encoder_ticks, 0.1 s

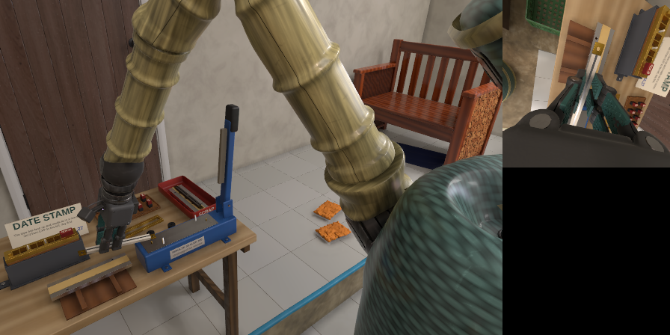R joints 150 -1 -28 123 53 -17 82, 637 -459 145, 30 -13 -94, 42 -87 26, 13. Torso joints 583. Base. Camera 415 259 695, -16 -87 -46, -98 18 0
3758,2033,1734,3450,2645,1854,2985,13,583,0,0,2048

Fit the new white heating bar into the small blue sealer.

3779,2055,1693,3482,2621,1864,2953,8,583,0,0,2048
